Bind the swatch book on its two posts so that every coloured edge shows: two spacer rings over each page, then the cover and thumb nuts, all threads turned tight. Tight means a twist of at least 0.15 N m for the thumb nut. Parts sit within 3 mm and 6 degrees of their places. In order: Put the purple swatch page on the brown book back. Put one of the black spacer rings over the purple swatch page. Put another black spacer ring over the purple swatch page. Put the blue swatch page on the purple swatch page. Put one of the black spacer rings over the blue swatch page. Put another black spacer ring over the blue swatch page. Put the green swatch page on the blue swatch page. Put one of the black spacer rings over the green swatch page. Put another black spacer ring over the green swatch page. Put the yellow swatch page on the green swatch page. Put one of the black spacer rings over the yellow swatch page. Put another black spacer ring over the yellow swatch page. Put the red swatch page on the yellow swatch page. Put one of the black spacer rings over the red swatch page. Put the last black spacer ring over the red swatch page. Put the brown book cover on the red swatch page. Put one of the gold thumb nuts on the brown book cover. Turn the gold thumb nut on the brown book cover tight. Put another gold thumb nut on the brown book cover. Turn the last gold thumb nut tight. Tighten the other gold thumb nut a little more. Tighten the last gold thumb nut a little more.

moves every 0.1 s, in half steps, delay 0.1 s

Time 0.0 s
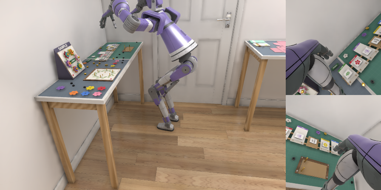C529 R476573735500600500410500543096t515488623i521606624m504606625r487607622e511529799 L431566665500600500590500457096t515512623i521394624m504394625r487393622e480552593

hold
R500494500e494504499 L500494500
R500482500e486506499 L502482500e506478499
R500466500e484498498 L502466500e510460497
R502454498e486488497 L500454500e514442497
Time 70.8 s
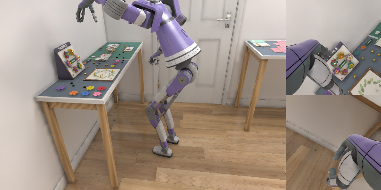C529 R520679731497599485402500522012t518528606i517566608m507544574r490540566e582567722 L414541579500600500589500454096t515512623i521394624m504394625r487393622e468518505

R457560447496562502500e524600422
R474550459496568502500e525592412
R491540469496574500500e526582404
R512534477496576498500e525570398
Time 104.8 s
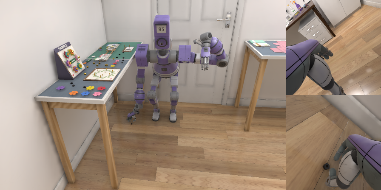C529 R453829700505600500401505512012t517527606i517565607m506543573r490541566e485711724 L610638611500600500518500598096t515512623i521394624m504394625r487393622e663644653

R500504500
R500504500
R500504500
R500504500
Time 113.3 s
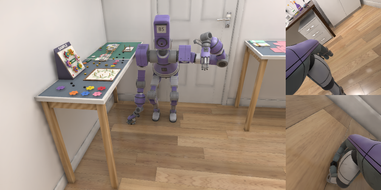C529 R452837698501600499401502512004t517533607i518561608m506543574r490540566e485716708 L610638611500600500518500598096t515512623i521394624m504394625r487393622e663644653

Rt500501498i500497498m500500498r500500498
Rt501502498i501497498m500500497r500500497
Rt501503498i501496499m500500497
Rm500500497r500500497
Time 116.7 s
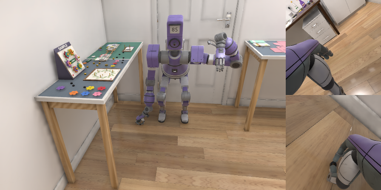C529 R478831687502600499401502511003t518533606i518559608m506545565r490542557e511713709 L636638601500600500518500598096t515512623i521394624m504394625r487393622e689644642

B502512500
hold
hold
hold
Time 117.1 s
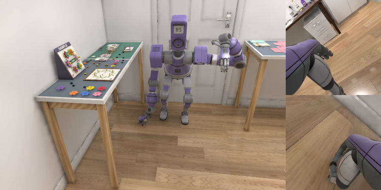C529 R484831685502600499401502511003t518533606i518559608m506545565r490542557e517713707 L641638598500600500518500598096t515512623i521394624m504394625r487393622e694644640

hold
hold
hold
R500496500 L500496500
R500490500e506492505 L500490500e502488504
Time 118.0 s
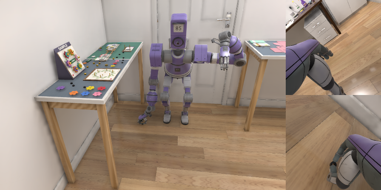C529 R484828685502600499401502511003t518533606i518559608m506545565r490542557e518711709 L641635599500600500518500598096t515512623i521394624m504394625r487393622e694640642

R500456498e509462513 L502456500e504448517
R500450498e508458517 L500450500e504442521
R500446498e510456519 L500446502e504436521
R500450498e509456513 L500446502e504440521
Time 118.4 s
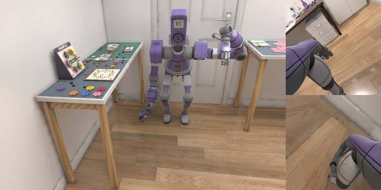C529 R484817685502600500401502511003t518533606i518559608m506545565r490542557e520703712 L641624599500600500518500598096t515512623i521394624m504394625r487393622e695629645

R500458500498500500500e506460505 L500456500498500500500e502450516
R500456498e506458503 L500456500e502450516
R500454498e506456501 L500456500e502448516
R500456500e504458496 L500456500e503448514
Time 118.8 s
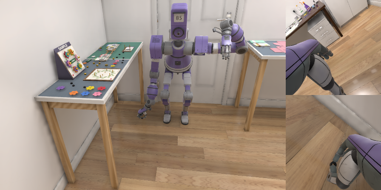C529 R484807684502600498401502512003t518533606i518559608m506545565r490542557e521694714 L641614599500600499518501598096t515512623i521394624m504394625r487393622e696616649

R498456500e502456496 L500456500e503446514
R498456498e502456496 L500454500e502446516
R500454498e504456498 L500452500e502442516
R500458500e502458496 L500456500e503448514
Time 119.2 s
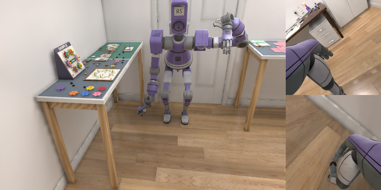C529 R483798684502600499401502511003t518533606i518559608m506545565r490542557e522684714 L641604599500600499518501598096t515512623i521394624m504394625r487393622e697604653

R500456500e502456500 L500456500e502446516
R500456498e502456498 L500456500e502446516
R502460500e502458496 L500458500e502448516
R500460500e503458494 L500460500e503448514
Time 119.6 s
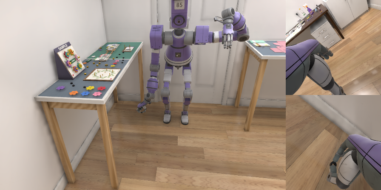C529 R483788684502600499401502512003t518533606i518559608m506545565r490542557e523675713 L641595599500600499518501598096t515512623i521394624m504394625r487393622e697592656

R500458500e502458500 L500458500e502446516
R500456500e502458502 L500458500e502444516
R500458500e502458500 L500458500e502444516
R500460500e500460498 L500460498e501448514
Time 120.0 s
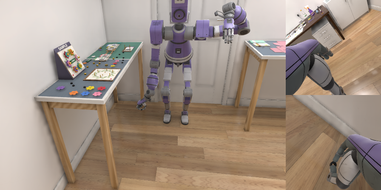C529 R484780684502600499401502511003t518533606i518559608m506545565r490542557e523666713 L641586599500600499518501598096t515512623i521394624m504394625r487393622e698580659

R500460500e500460498 L500460498e501446514
R500462502e500460498 L498462500e501448512
R500458500e504460502 L498458500e501444514
R500458500e502460502 L500458500e501444514
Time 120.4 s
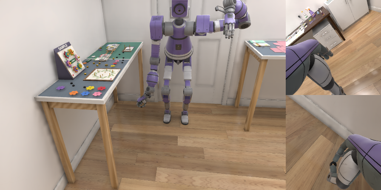C529 R484771684502600498401502512003t518533606i518559608m506545565r490542557e523658713 L641578599500600499518501598096t515512623i521394624m504394625r487393622e698569662

R500458500e502460504 L500458500e501446514
R500458500e502460502 L500458498e501448512
R500458500e504460502 L500458498e499446512
R500458500e504462502 L500460500e499448512
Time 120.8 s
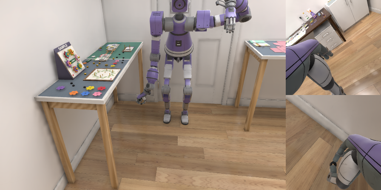C529 R484762684502600499401502512003t518533606i518559608m506545565r490542557e524649714 L641569599500600499518501598096t515512623i521394624m504394625r487393622e698556665

R500458500e502460504 L500458500e499446512
R500456500e503460506 L500456500e499444512
R500458500e504462504 L500458500e499448510
R500458500e504462502 L500458500e499448510
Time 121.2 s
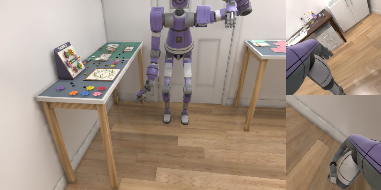C529 R483753684502600499401502512003t518533606i518559607m506545565r490542557e525641715 L641560599500600499518501598096t515512623i521394624m504394625r487393622e697545668

R500456500e504460504 L500456500e499446510
R500456502e504460504 L500456500e497446510
R500456502e504460504 L500456500e497446510
R500458500e504458502 L500456498e497446510
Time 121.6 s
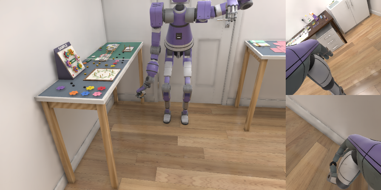C529 R483744684502600499401502512003t518533606i518559607m506545565r490542557e525632716 L641551599500600499518501598096t515512623i521394624m504394625r487393622e697534670

R502460500e502460498 L500460498e499448508
R502466502e497460490 L500466500e499454506
R500474502e496464483 L500474500e501462506
R498480502502500500500e497476490 L498482500e500472504
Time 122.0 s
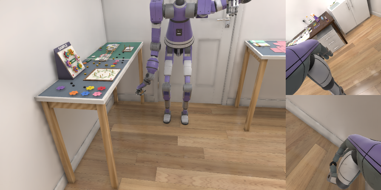C529 R484736684502600499401502511003t518533606i518559607m506545565r490542557e526624715 L641543599500600499518501598096t515512623i521394624m504394625r487393622e697523672

R500488502e502486498 L500488498e500480502
R502494502e502496502 L500496500502500500500
Re502498502
L500498500
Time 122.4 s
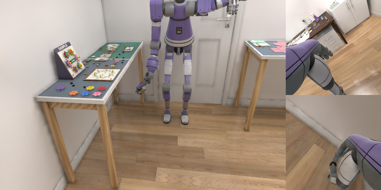C529 R484734685502600499401502512003t518533606i518559607m506545565r490542557e525620714 L641541599500600500518500598096t515512623i521394624m504394625r487393622e697518672

R498500500
hold
Rt499503499i501495498
R498498496
R497496488
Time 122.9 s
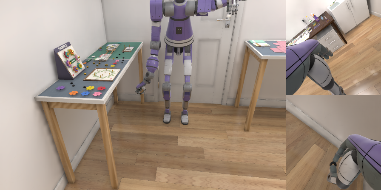C529 R484734685502600499401502512003t518533606i518559607m506545565r490542557e525620714 L641541599500600500518500598096t515512623i521394624m504394625r487393622e697518672

R496494478500502500500
R496494465500504500500
R493490449500506500500e489502473
R494486437500508500500e484502464
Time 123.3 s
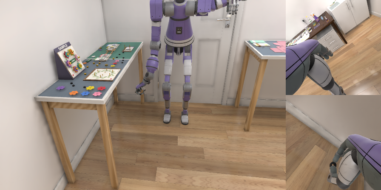C529 R483733680502600499401502514004t517533607i518558607m506545565r490542557e525620712 L641541599500600500518500598096t515512623i521394624m504394625r487393622e697518672

R494482423500510500500e482502456
R497480415500510500500e483500446
R499474407500510500500e482498440
R504470400500510500500e483494432
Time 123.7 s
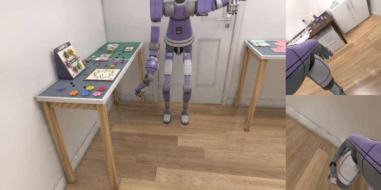C529 R482730666502600499402502520004t517533607i518558607m506545565r490542557e522621703 L641541599500600500518500598096t515512623i521394624m504394625r487393622e697518672

R511466393500508500500e486490424
R520460387502508500500e490486419
R531450378502508500500e495480413
R541444380e499476415
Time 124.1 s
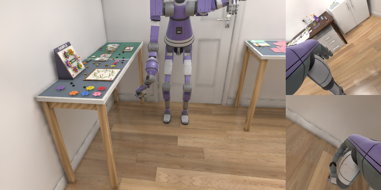C529 R485721640502600499404502527004t517533607i518558607m506545565r490542557e519619687 L641541599500600500518500598096t515512623i521394624m504394625r487393622e697518672

R550434381e502472422
R559432395500498500500e503474436
R566426402500494500500e501476450
R571424419500490500500e496480463
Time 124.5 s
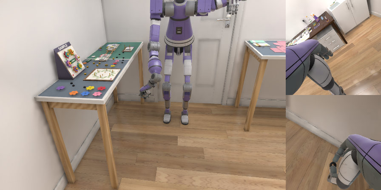C529 R497708617501600499404501527003t517533607i518558607m506545565r490542557e519613671 L641541599500600500518500598096t515512623i521394624m504394625r487393622e696518672

R575416431500486500500e485482472
R576410443500482500500e474482475
R572396445500476498500e461476472
R560382444500468498500t501504498i501497499e448464462
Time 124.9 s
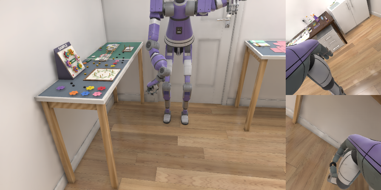C529 R512690603501600499401501516003t517533607i518558607m506545565r490542557e517610664 L641541599500600500518500598096t515512623i521394624m504394625r487393622e697518672

R543366438500458500500e436450453
R529356435502446500500e431438451
R519350434502434498500e424428454
R512346439500422498500e417418463
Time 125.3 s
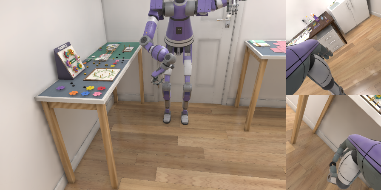C529 R521661590501600500402501483003t517533607i519558608m506545565r490542557e504600656 L641541599500600500518500598096t515512623i521394624m504394625r487393622e697518672

R511352455500416500500e416416477
R513352471500410500500e412412491
R513352489500402500500e407404505
R511364507500398500500e407404523
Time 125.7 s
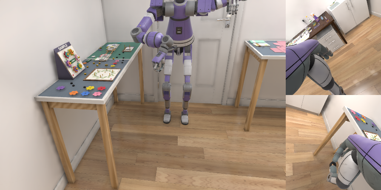C529 R524630582500600501430501428003t517533607i519558608m506545565r490542557e487583650 L641541599500600500518500598096t515512623i521394624m504394625r487393622e697518672

R508390517500402498500e418414536
R506412523500408498500e427422545
R502430524498416498500e439430546
R500446522498428498500e454440541
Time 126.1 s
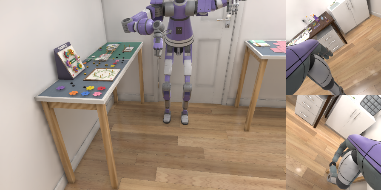C529 R525609587499600501491501400003t517533607i519558608m506545565r490542557e470564656 L641541599500600500518500598096t515512623i521394624m504394625r487393622e697518672

R496454522500436498500e462446538
R494460519500444498500e470452533
R494466519500452498500e479460526
R494470517498458498500e481464526
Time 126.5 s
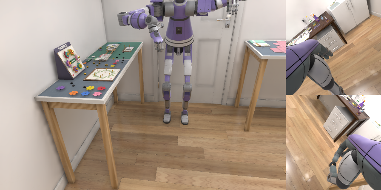C529 R525600592499600501535501406003t517533607i519558608m506545565r490542557e462553664 L641541599500600500518500598096t515512623i521394624m504394625r487393622e697518672

R494474517498462498500e486470523
R494476516500466498500e488472519
R494478516500470498500e493472513
R497482514500474500500e495478510
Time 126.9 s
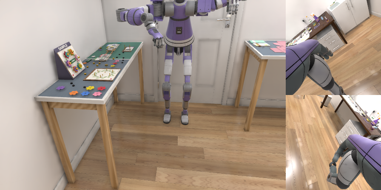C529 R524595595500600500559500419003t517533607i519558608m506545565r490542557e459546668 L641541599500600500518500598096t515512623i521394624m504394625r487393622e697518672

R497486512500478500500e497480506
R497486512502480500500e497482506
R497488510502484500500e500486502
R499490508500488500500e500488502
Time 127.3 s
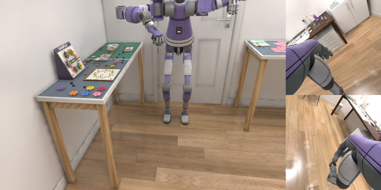C529 R523592598500600500571500430003t517533607i519558608m506545565r490542557e458542670 L641541599500600500518500598096t515512623i521394624m504394625r487393622e697518672

R499494506500490500500e498490504
R499494506500492500500e500490502
Re498496504
hold
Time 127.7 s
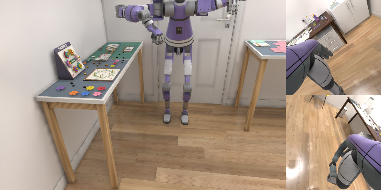C529 R523590599500600500576500435003t517533607i519558608m506545565r490542557e457539671 L641541599500600500518500598096t515512623i521394624m504394625r487393622e697518672

R500502500
hold
hold
hold
B501500497
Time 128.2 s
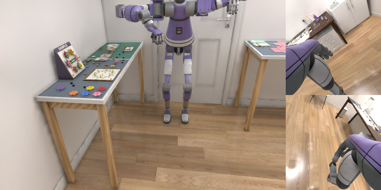C529 R523590599500600500576500435003t517533607i519558608m506545565r490542557e457539671 L641541599500600500518500598096t515512623i521394624m504394625r487393622e696518672

B503502490
B506504483
B509505476
B512507469
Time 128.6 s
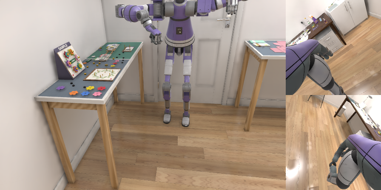C529 R520590600500600500573500432003t517533607i519558608m506545565r490542557e457539673 L638541595500600500522500598096t515512623i521394624m504394625r487393622e696518668

Rt502505498 B514508462
B516509456
B518510449
B520511445
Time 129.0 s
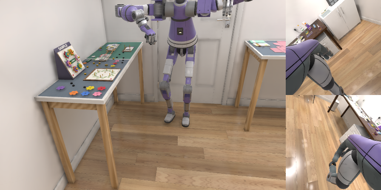C529 R509590600500600500565500424003t519533607i519559608m506545565r490542557e455539680 L626541582500600500533500594096t515512623i521394624m504394625r487393622e693518649

B522513438
B524514433
B526514429
B528515425
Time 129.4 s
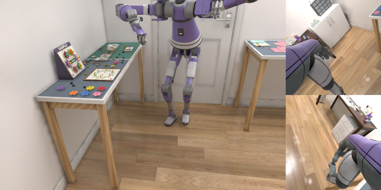C529 R494590605500600500550500413003t519534607i519559608m506545565r490542557e455539692 L605541565500600500549500587096t515512623i521394624m504394625r487393622e683518621

B529515420
B529516419
B530516417
B531517415
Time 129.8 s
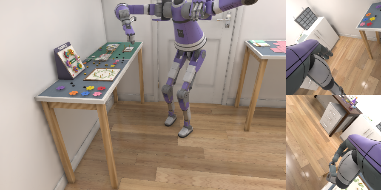C529 R475590614500600500528500404003t519534607i519559608m506545565r490542557e457539708 L574541550500600500568500573096t515512623i521394624m504394625r487393622e663518586

B532516414
B532516414
B532517413
B532517412
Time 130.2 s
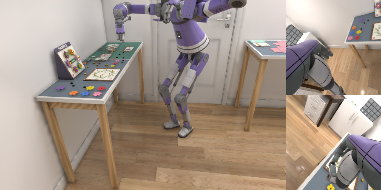C529 R457590629500600500503500400003t519534607i519559608m506545565r490542557e464539724 L537541542500600500585500553096t515512623i521394624m504394625r487393622e633518555

Rt500504498i500497498 B531517415
B530516417
B530516419
B528515423
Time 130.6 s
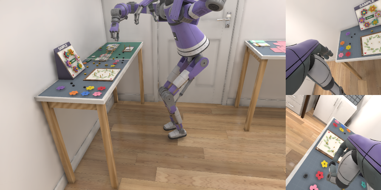C529 R444590647500600500478500402003t519534607i519559608m506545565r490542557e475539738 L500541543500600500595500531096t515512623i521394624m504394625r487393622e596518532

B527515425
B526514428
B524513434
B523512439
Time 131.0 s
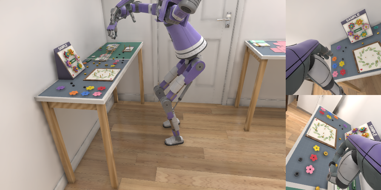C529 R437590665500600500458500409003t519534607i519559608m506545565r490542557e487539747 L469541552500600500600500510096t515512623i521394624m504394625r487393622e559518520

B521512443
B518511449
B515509455
B513508462
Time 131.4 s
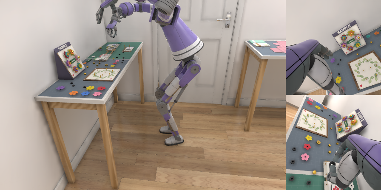C529 R434590679500600500444500417003t519534607i519559608m506545565r490542557e497539753 L448541562500600500600500493096t515512623i521394624m504394625r487393622e530518516

B512507468
B509505475
B506504482
B504502490
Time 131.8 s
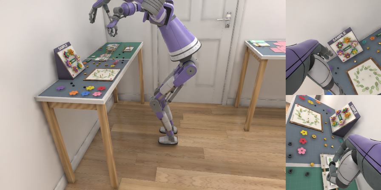C529 R434590687500600500437500422003t519534607i519559608m506545565r490542557e503539755 L437541569500600500599500485096t515512623i521394624m504394625r487393622e513518516

hold
hold
hold
hold
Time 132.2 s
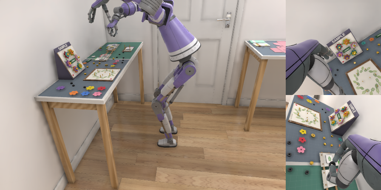C529 R434590689500600500436500423003t519534607i519559608m506545565r490542557e504539756 L436541571500600500599500484096t515512623i521394624m504394625r487393622e510518517

Rt499504498
hold
hold
hold
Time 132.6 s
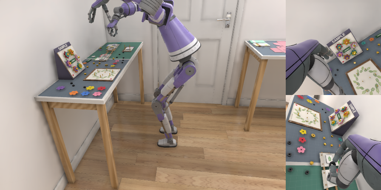C529 R434590689500600500436500423003t518534607i519559608m506545565r490542557e504539756 L436541571500600500599500484096t515512623i521394624m504394625r487393622e510518517

R510514503
R517528506
R525540509
R531546509
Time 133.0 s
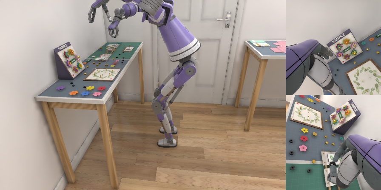C529 R436594689500600500436500423003t518534607i519559608m506545565r490542557e506540756 L436541571500600500599500484096t515512623i521394624m504394625r487393622e510518517

R533550509
R535556510
R535558512
R535558512
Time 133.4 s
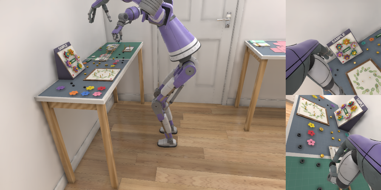C529 R443605691500600500436500423003t518534607i519559608m506545565r490542557e511544759 L436541571500600500599500484096t515512623i521394624m504394625r487393622e510518517

R531560509
R523562506e512512503
R516564506
R510564503
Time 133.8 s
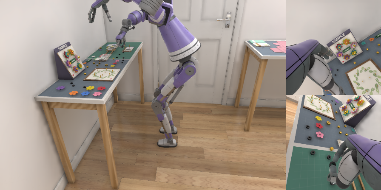C529 R449618693500600500436500423003t518534607i519559608m506545565r490542557e516548760 L436541571500600500599500484096t515512623i521394624m504394625r487393622e510518517

R506564503
R502556500
R500546500
R500536500
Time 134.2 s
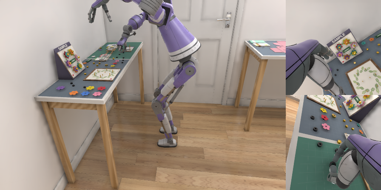C529 R450630694500600500436500423003t518534607i519559608m506545565r490542557e514553759 L436541571500600500599500484096t515512623i521394624m504394625r487393622e510518517

R500528500
R500518500
R500510500
hold
